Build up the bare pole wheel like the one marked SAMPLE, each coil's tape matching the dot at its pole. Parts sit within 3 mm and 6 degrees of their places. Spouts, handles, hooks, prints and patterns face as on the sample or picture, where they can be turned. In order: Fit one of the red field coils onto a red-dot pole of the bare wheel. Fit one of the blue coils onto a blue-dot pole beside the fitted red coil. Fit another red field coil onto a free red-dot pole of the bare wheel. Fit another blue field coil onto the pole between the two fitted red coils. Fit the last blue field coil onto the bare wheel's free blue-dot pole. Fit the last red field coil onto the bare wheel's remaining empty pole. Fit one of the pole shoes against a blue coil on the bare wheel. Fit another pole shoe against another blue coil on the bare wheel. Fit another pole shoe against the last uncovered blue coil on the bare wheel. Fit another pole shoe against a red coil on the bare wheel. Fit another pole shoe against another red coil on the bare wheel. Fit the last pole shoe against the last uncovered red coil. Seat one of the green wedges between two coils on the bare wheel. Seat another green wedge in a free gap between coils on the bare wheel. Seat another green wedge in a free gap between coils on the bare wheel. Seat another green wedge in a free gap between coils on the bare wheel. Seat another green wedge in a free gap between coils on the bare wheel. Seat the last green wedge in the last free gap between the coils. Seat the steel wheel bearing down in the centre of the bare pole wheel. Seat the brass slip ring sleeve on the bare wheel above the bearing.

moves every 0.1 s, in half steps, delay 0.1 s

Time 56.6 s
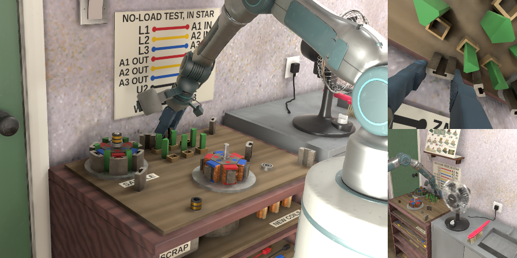C519 R482640621462590521451500413047e546519547

hold
hold
R501474494500498500500
R503448490
R509412484502494499500
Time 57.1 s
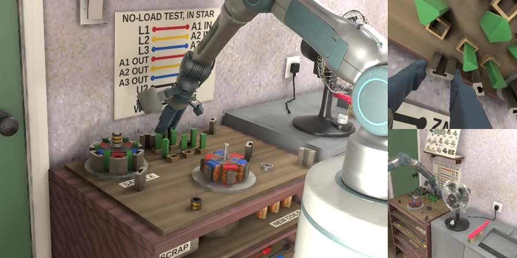C519 R482638621462590520452499412047e546519546

R515394472502488499500
R522406455500480500500
R530436438500472500500
R537472423500464500500
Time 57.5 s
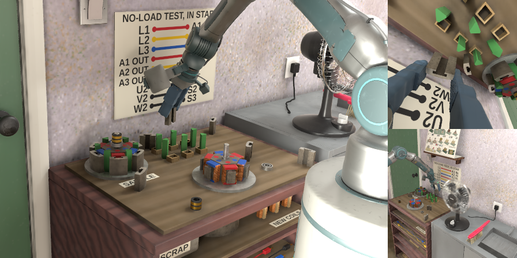C519 R485621615460590517460500408047e550504541

R539490416500460500500
R542502410499458498500
R543502409499458498500
R543502409500458500500
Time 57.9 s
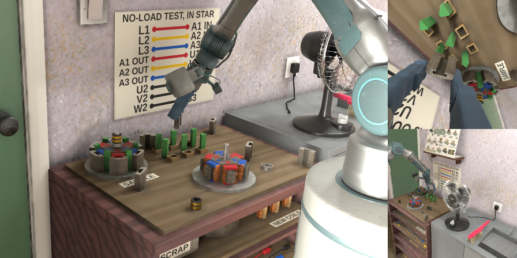C519 R493619598457590506487500401047e556495536

R545502407500458500500
R545504407499456498500
R545504410499456498500
R545504410499458498500
